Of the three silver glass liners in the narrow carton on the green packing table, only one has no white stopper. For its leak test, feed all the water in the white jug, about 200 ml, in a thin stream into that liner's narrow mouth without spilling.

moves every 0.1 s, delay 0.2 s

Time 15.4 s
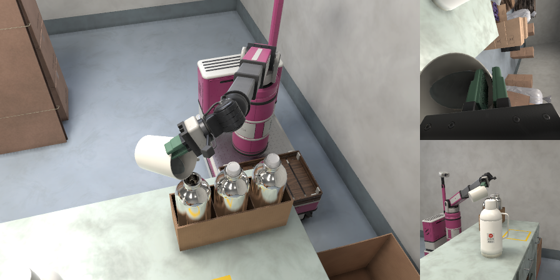C547 R471689416414539467459409499011e518680453

R502497499
R502497499501500502500
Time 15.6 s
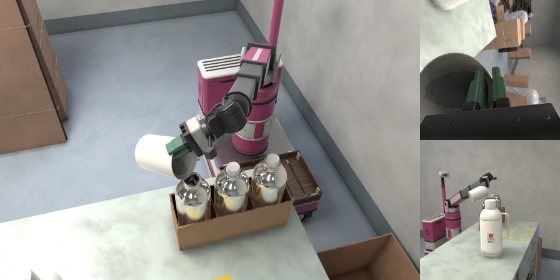C547 R471689415413538468461408498011e519681453

R501498500501500502500
R501498500
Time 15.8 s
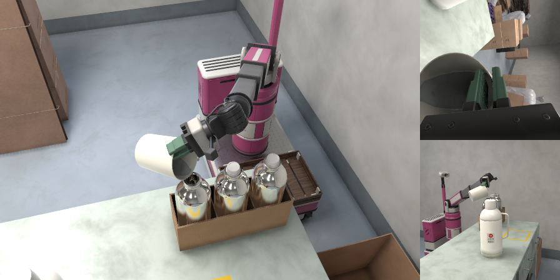C547 R471689415413537468462407497011e519681452

R501498500501500501500
hold
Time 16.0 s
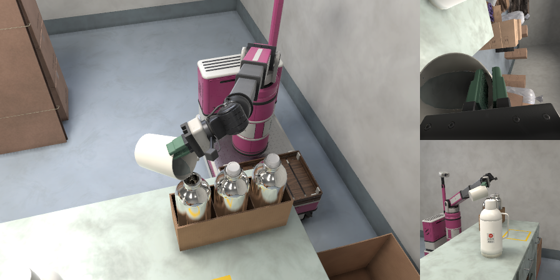C547 R471689415412536468463407497011e520681452

R501498500501500501500
hold
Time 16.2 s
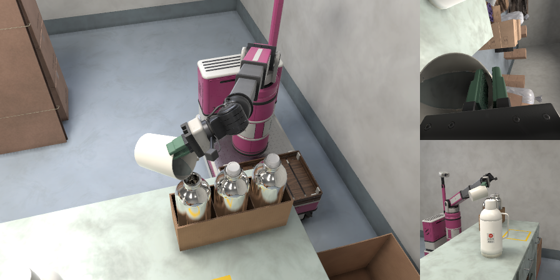C547 R471688415412536468463407497011e520681452

R501498500501500502500
hold
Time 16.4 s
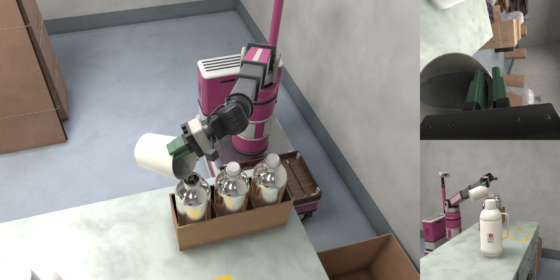C547 R471688415412535469464407496011e520681452

hold
hold
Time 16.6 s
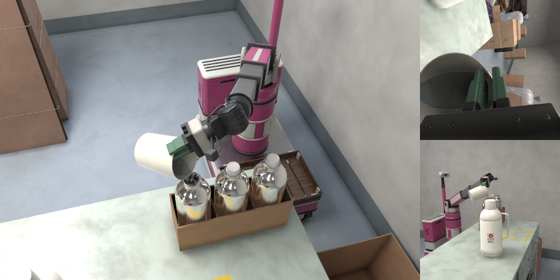C547 R471688415412535469465406496011e520682452

hold
R500498501501500501500
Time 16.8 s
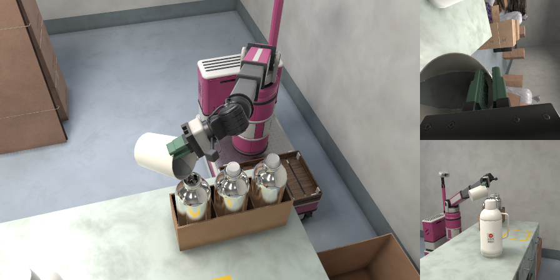C547 R471688415412535469465406496011e520682452

hold
R501498500
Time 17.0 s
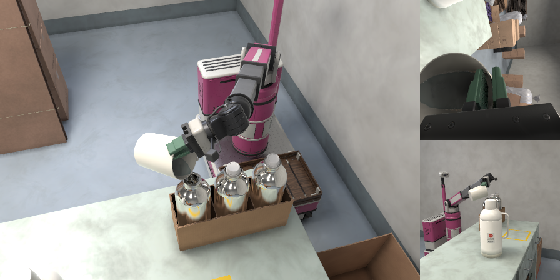C547 R471688415412535469465406496011e520682452

hold
R501498500501500502500
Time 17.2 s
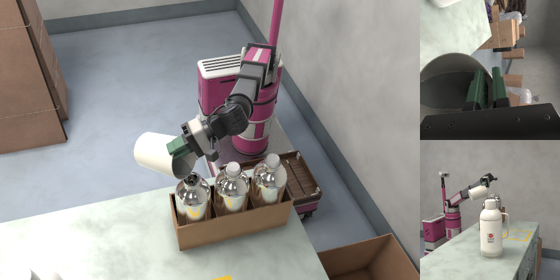C547 R471688415411534469465406495011e520682452

R501498500
hold
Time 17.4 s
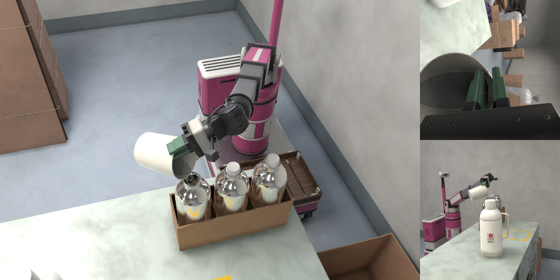C547 R471688415411534469465406495011e520682452

hold
R501498500
